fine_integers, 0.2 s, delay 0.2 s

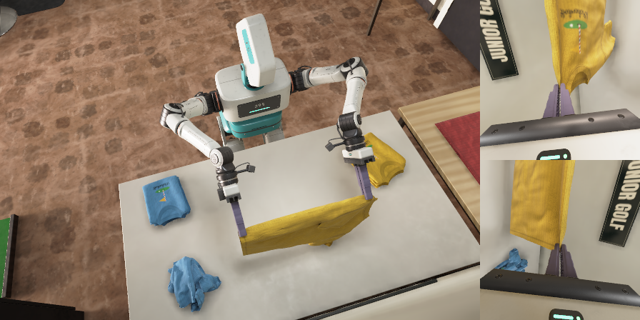R 723 -229 345, 84 1 -54, 54 1 84, 4. L 719 215 344, 84 1 -54, -54 -2 -84, 4. Base. Camera 1015 -242 1344, -49 7 -87, 26 96 -7
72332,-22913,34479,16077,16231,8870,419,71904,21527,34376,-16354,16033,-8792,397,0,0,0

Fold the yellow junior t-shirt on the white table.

67097,-22983,30566,16634,16784,8311,312,66632,21451,30445,-16892,16566,-8245,563,-2,5,2
